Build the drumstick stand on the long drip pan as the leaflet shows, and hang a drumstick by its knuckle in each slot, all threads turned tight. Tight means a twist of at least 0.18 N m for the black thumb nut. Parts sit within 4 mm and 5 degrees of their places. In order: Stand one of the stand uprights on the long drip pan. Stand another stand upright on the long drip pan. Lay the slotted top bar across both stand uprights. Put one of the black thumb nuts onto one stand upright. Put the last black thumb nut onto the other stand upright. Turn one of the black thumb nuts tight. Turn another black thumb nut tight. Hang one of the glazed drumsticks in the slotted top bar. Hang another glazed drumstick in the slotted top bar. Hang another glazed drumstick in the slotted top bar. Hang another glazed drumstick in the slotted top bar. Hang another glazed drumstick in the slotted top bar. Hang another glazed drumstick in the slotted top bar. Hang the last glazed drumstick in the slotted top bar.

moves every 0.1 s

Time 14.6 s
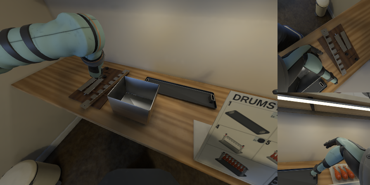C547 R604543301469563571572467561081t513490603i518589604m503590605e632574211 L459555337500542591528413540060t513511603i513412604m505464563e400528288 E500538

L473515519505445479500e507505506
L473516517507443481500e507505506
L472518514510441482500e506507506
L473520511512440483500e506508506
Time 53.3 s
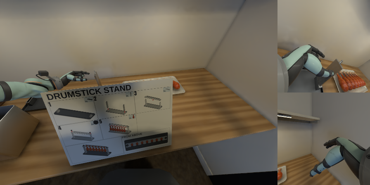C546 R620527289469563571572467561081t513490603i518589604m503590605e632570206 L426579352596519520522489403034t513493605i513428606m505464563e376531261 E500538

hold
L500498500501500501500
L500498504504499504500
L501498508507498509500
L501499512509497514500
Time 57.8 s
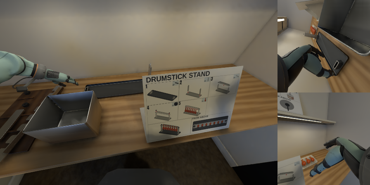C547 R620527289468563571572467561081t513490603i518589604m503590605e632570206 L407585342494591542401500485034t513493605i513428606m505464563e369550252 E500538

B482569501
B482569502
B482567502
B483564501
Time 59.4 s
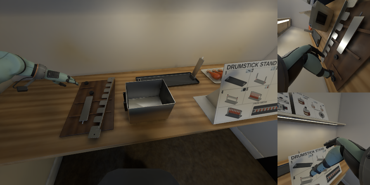C546 R620527289469563571572467561081t513490603i518589604m503590605e633570206 L408585342494591542401500485034t513493605i513428606m505464563e370550253 E500538

hold
hold
hold
hold
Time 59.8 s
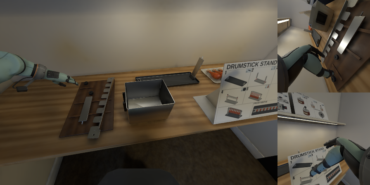C547 R620527289468563571572467561081t513490603i518589604m503590605e632570206 L407585342494591542401500485034t513493605i513428606m505464563e369550252 E500538

hold
hold
hold
hold
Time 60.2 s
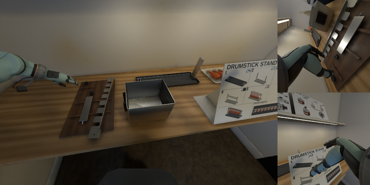C547 R620527289469563571572467561081t513490603i518589604m503590605e632570206 L407585342494591542401500485034t513493605i513428606m505464563e369550252 E500538

hold
hold
hold
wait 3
L505501493t500498500i500501500
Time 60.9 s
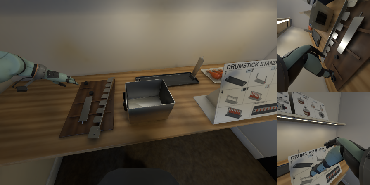C547 R620527289469563571572467561081t513490603i518589604m503590605e632570206 L407585342494591542401500485034t513493605i513428606m505464563e369550252 E500538

L512503486t500497500i500502500m500500499
L521506476t500490499i500509499m500500498
L529509467t500499500i500500499m500499500
L531511465t500502500i500499500m500500501
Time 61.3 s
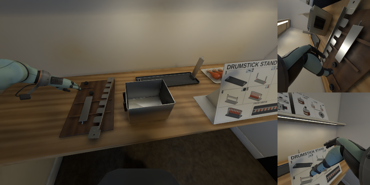C547 R620527289469563571572467561081t513490603i518589604m503590605e632570206 L416588332493591542401500485026t513487604i513434605m505464561e368546246 E500538

L528510468m500500501
L520507477
L512504486t500501500
L506501493
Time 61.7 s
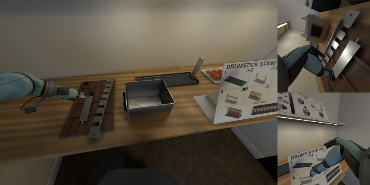C547 R620527289469563571572467561081t513490603i518589604m503590605e632570206 L425592322493591542401500484032t513492605i513430606m505464563e367542242 E500538

hold
hold
hold
hold
L499508499500499500500
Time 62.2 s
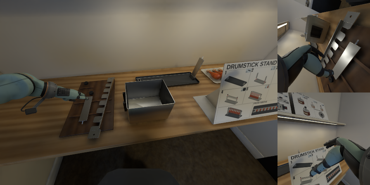C547 R620527289469563571572467561081t513490603i518589604m503590605e632570206 L426592322494591542401500485032t513492604i513430606m505464563e367542241 E500538

L499518499
L499525500
L499529500
L500525499
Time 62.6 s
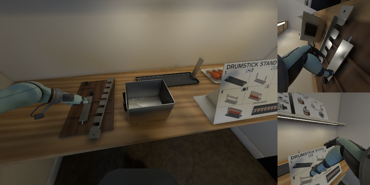C547 R620527289469563571572467561081t513490603i518589604m503590605e632570206 L426601322493591541401500484032t513492604i513430606m505464562e367548243 E500538

L500519499t500497500i500502500
L500514499t500495500i500504500
L500511498t500495500i500504500
L500506498t500495500i500505500
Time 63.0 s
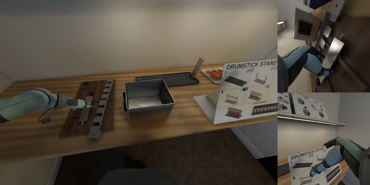C547 R620527289469563571572467561081t513490603i518589604m503590605e632570206 L426610322493591541401500484028t513489605i513432606m505464562e367553243 E500538

Lt500496500i500505500
Lt500501500i500506500
Lt500501500i500502500
Lt501492499i501509498m500500499
Lt501482497i502516496m500500497
Lt502476494i503521494
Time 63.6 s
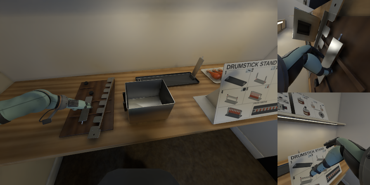C547 R620527289469563571572467561081t513490603i518589604m503590605e632570206 L426611322493591541401500484023t513486604i513439605m505464561e367553243 E500538

Lm500500497
Lt501477494i502521494m500500497
hold
L500497499t502478495m500500497
L500492500
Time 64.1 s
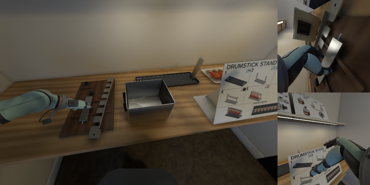C547 R620527289469563571572467561081t513490603i518589604m503590605e632570206 L426611322493591541401500484021t513485604i512438605m505463557e367553243 E500538

L500485500
L500476500500499499500t501477494m500500498
L501469502499498498500
L503472508496494495500
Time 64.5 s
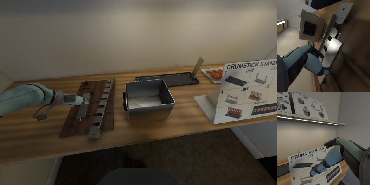C547 R620527289469563571572467561081t513490603i518589604m503590605e632570206 L426602323494591541402501482021t513485604i512439605m505463555e367548243 E500538

L505480515494490492500m500499498
L506485519493487490500
L507487520493486490500
L509487519493486490500
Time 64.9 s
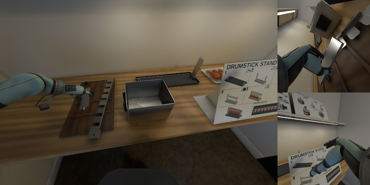C547 R620527289469563571572467561081t513490603i518589604m503590605e632570206 L429595330500595530407512464022t513485604i512439605m505462553e368551249 E500538

L511488519493486489500
L514488519493486489500
L517488519493486490500
L521488520493486490500e511503524
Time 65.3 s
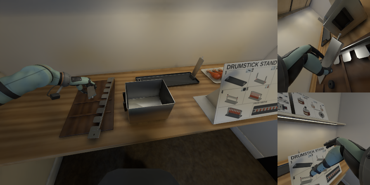C547 R620527289469563571572467561081t513490603i518589604m503590605e632570206 L435591339511598520420520443022t513485604i512439605m505462553e371554258 E500538

L525489520493486489500e512503524
L529490520493486489500e514504525
L532490520493486489500
L535490520493486490500
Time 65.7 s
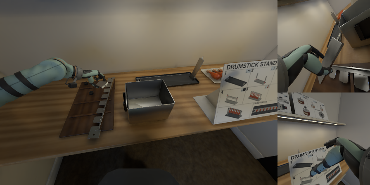C547 R620527289469563571572467561081t513490603i518589604m503590605e632570206 L448587348523597511438524425022t513485604i512439605m505462553e378555269 E500538

L536490520494487490500
L536490520494486489500
L536491520493486489500
L536491520493486489500
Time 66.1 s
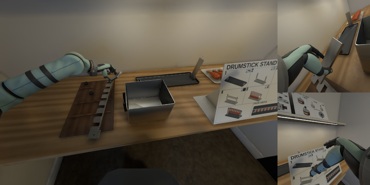C547 R620527289469563571572467561081t513490603i518589604m503590605e632570206 L464583358537593506459522412022t513485604i512439605m505462553e388557281 E500538

L536491520493486489500
L536491519493486489500
L536491519494486490500
L536491519494486490500
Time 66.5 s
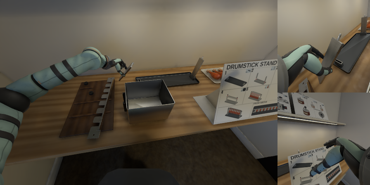C547 R620527289469563571572467561081t513490603i518589604m503590605e632570205 L481580367550586505481516403022t513485604i512438605m505462553e401557292 E500538

L536491519493486489500
L535491520493485489500
L534492519493486490500
L531496516494488491500
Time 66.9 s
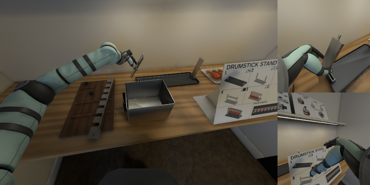C547 R620527289469563571572467561081t513490603i518589604m503590605e632570205 L497577377562578507504505400022t512485604i512438605m505462553e417557300 E500538

L525501513496489491500
L516509508498493493500
L508516503499496496500
L502517501500498497500
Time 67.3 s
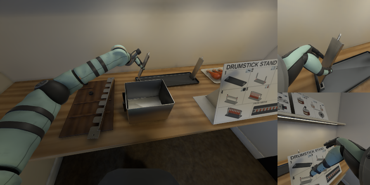C547 R620527289469563571572467561081t513490603i518589604m503590605e631570205 L505581381569572510515499401022t512485604i512438605m505462553e425560302 E500538

L500514499501500498500
L499508499
L499503499
hold
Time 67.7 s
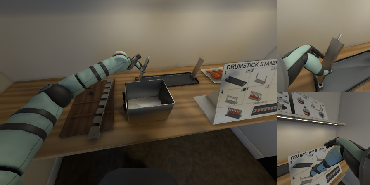C547 R620527289469563571572467561081t513490603i518589604m503590605e632570205 L506585381570571511515500401022t512485604i512438605m505462553e426563301 E500538

hold
hold
hold
hold
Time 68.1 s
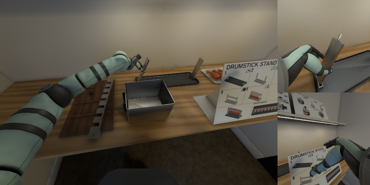C547 R620527289468563571572467561081t513490603i518589604m503590605e631570205 L506585381570571511515500401022t512485604i512438605m505462553e426563301 E500538

L498497498
hold
hold
hold
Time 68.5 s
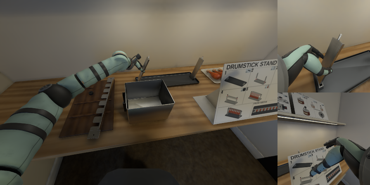C547 R620527289468563571572467561081t513490603i518589604m503590605e631570205 L506585381570571511515500401022t512485604i512438605m505462553e425563301 E500538

L498500498
L498502498501500500500
L498503498t501477494
L498504498
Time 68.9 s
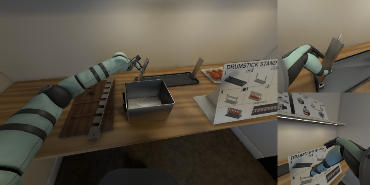C547 R620527289468563571572467561081t513490603i518589604m503590605e631570205 L505587381570571511515501401022t512485604i512438605m505462553e425564301 E500538

L499503498
L501502498
L501500499501500498500
L500500499501500497500
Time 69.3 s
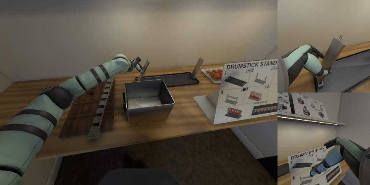C547 R620527289468563571572467561081t513490603i518589604m503590605e631570205 L506588381570570512515501401022t511485604i512438605m505462553e425565301 E500538

L496499498501500494500
L492499498501500491500e488507496
L490500498502500490500
L490501497502500491500
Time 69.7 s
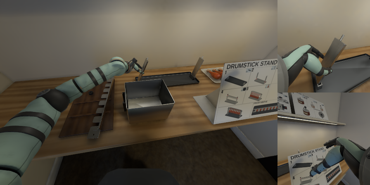C547 R620527288468563571572467561081t513490603i518589604m503590605e631570206 L504588381578561513516501401022t512485604i512438605m505462553e421568299 E500538

L492502497501500492500
L494503498501500493500
L494504498501500494500
L493505498500500495500
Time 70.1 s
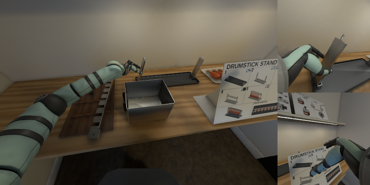C547 R620527289468563571572467561081t513490603i518589604m503590605e632570206 L502588381584553514516502401022t513485604i513438605m505462553e417572297 E500538

L493505498500500495500
L494505498500500495500
L496505499500500497500
L498505499t497479495i503523494
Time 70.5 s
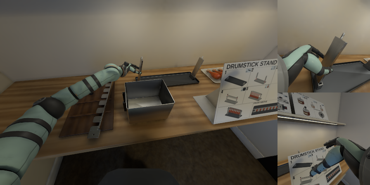C547 R620527289468563571572467561081t513490603i518589604m503590605e632570206 L500588380588546515516502401021t515484604i513438605m505462553e416575296 E500538

hold
hold
hold
L499502499
L499501499500500500500
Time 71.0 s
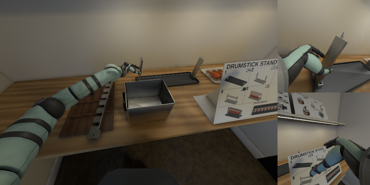C547 R620527289468563571572467561081t513490603i518589604m503590605e632570206 L500588380588546515516501401021t515484604i515437606m505462553e416575296 E500538

L498499499
L499498499
L499497498
L499497498
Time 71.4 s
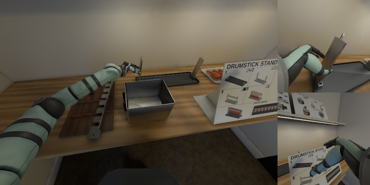C547 R620527289468563571572467561081t513490603i518589604m503590605e632570206 L500588380588545515516501401022t513484604i514438606m505462553e415575295 E500538

hold
hold
hold
L499498499
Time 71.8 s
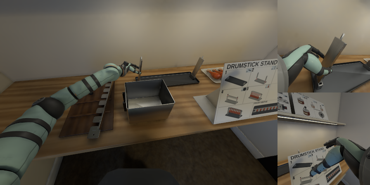C547 R620527288468563571572467561081t513490603i518589604m503590605e632570206 L499587380588546515516501401022t512485604i514438606m505462553e415574295 E500538

L500497499
L501497499
L502497499t502478494
hold
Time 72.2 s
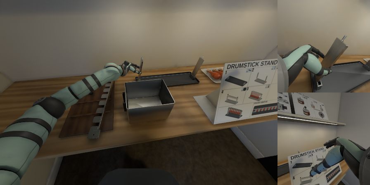C547 R620527288468563571572467561081t513490603i518589604m503590605e632570205 L500587380588546515516501401021t510484604i514438606m505462553e416574296 E500538

L501498499
hold
hold
Lt505478494
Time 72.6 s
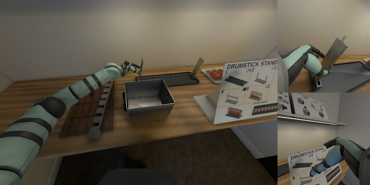C547 R620527288468563571572467561081t513490603i518589604m503590605e632570205 L501587380588546515516501401021t510484604i514438606m505462553e416574296 E500538

L499498498
hold
L499497498499500500500
L499496498498499499500
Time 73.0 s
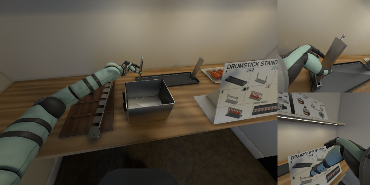C547 R620527288468563571572467561081t513490603i518589604m503590605e632570205 L501587380588546514516501401021t512484604i514438606m505462553e416574296 E500538

L499496499496497499500
L499498499495496499500
L499498498496496499500
L499498498496497499500
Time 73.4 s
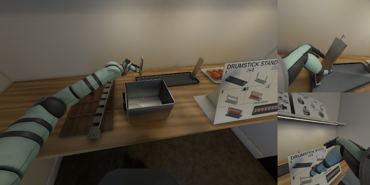C547 R620527288468563571572467561081t513490603i518589604m503590605e632570205 L501586380588545516521494402021t512484604i514438606m505462553e417574296 E500538

L499498499497498500500
L499499499499499500500t504478494i501522493
hold
hold
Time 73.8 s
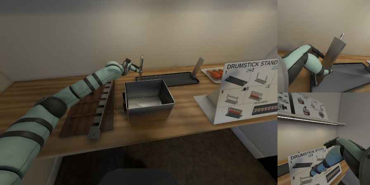C547 R620527288468563571572467561081t513490603i518589604m503590605e632570205 L501587380587546516523491403022t514484604i512438605m505462553e417574296 E500538

hold
hold
L498498500
hold
